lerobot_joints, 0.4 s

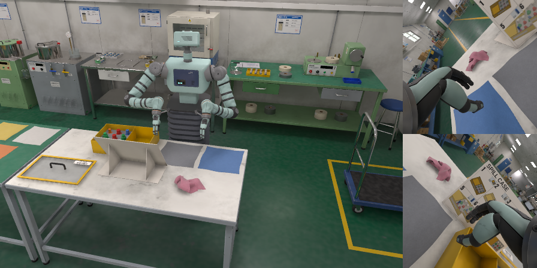R joints 34 41 -47 122 55 -109 99, 422 -140 185, 0 0 -100, 100 0 0, 39, tips 12 13 104, 18 65 106, 3 66 106. L joints 16 26 -22 123 49 -114 73, 422 179 186, 0 0 -100, -100 -1 0, 40, tips 13 -13 104, 18 -65 105, 3 -66 105. Torso joints 371. Base. Camera 2186 444 1232, -85 -13 -50, -16 99 1
{"right_j1.pos": 33.8, "right_j2.pos": 40.8, "right_j3.pos": -46.8, "right_j4.pos": 121.8, "right_j5.pos": 54.7, "right_j6.pos": -108.5, "right_j7.pos": 98.5, "right_grip.pos": 49, "right_thumb_x.pos": 12.2, "right_thumb_y.pos": 13.3, "right_thumb_z.pos": 104.4, "right_index_x.pos": 18.0, "right_index_y.pos": 65.0, "right_index_z.pos": 105.7, "right_middle_x.pos": 3.3, "right_middle_y.pos": 65.5, "right_middle_z.pos": 105.6, "left_j1.pos": 16.5, "left_j2.pos": 25.8, "left_j3.pos": -22.3, "left_j4.pos": 122.8, "left_j5.pos": 48.5, "left_j6.pos": -113.9, "left_j7.pos": 73.4, "left_grip.pos": 50, "left_thumb_x.pos": 12.9, "left_thumb_y.pos": -13.3, "left_thumb_z.pos": 104.5, "left_index_x.pos": 17.6, "left_index_y.pos": -65.4, "left_index_z.pos": 105.4, "left_middle_x.pos": 3.5, "left_middle_y.pos": -66.2, "left_middle_z.pos": 105.2, "t1.pos": 370.6, "forward.pos": 0.0, "left.pos": 0.0, "turn_left.pos": 0.0}

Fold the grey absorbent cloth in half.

{"right_j1.pos": 35.1, "right_j2.pos": 36.6, "right_j3.pos": -49.4, "right_j4.pos": 111.3, "right_j5.pos": 47.7, "right_j6.pos": -100.9, "right_j7.pos": 95.4, "right_grip.pos": 49, "right_thumb_x.pos": 12.5, "right_thumb_y.pos": 13.7, "right_thumb_z.pos": 104.5, "right_index_x.pos": 18.0, "right_index_y.pos": 65.1, "right_index_z.pos": 105.7, "right_middle_x.pos": 3.4, "right_middle_y.pos": 65.6, "right_middle_z.pos": 105.6, "left_j1.pos": 20.8, "left_j2.pos": 23.7, "left_j3.pos": -27.5, "left_j4.pos": 111.7, "left_j5.pos": 41.6, "left_j6.pos": -102.9, "left_j7.pos": 69.4, "left_grip.pos": 50, "left_thumb_x.pos": 12.2, "left_thumb_y.pos": -12.5, "left_thumb_z.pos": 104.4, "left_index_x.pos": 17.6, "left_index_y.pos": -65.6, "left_index_z.pos": 105.4, "left_middle_x.pos": 3.5, "left_middle_y.pos": -66.1, "left_middle_z.pos": 105.2, "t1.pos": 370.6, "forward.pos": 0.0, "left.pos": 0.0, "turn_left.pos": 0.0}
